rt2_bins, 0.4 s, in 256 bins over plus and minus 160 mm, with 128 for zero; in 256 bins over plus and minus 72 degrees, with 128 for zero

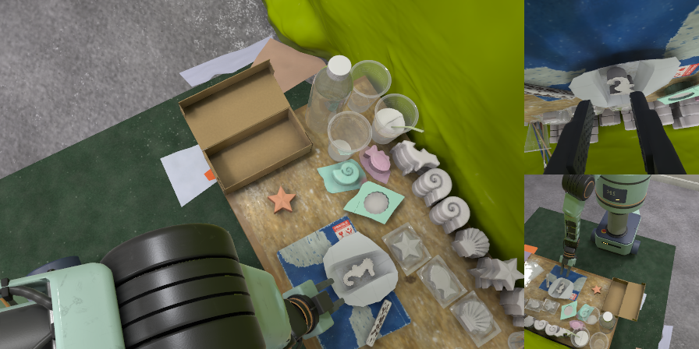R 601 -165 54, 71 -3 -71, 4 100 0, 31. Camera 463 -105 903, 14 25 -96, 88 -48 0

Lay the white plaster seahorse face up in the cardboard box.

0 152 130 116 128 128 128 155
